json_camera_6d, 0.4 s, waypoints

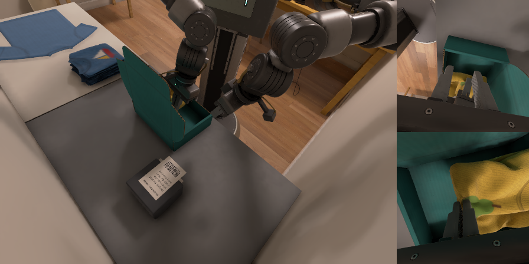R -81 -93 704, -31 57 77, -67 -70 25, 3. L 64 -66 595, -38 23 90, -73 53 -44, 32. Base. Camera 625, 10 -56 -82
{"right": {"position": [-0.081, -0.093, 0.704], "rotation": [-0.676, 0.437, -0.593, -0.670, -0.699, 0.249], "gripper": 0.003}, "left": {"position": [0.064, -0.066, 0.595], "rotation": [0.575, 0.817, 0.030, -0.725, 0.527, -0.443], "gripper": 0.032}, "base": [0.000, 0.000, 0.000]}

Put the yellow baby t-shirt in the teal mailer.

{"right": {"position": [-0.066, -0.067, 0.706], "rotation": [-0.677, 0.433, -0.596, -0.671, -0.696, 0.256], "gripper": 0.001}, "left": {"position": [0.064, -0.066, 0.595], "rotation": [0.575, 0.818, 0.030, -0.725, 0.526, -0.444], "gripper": 0.032}, "base": [0.000, 0.000, 0.000]}
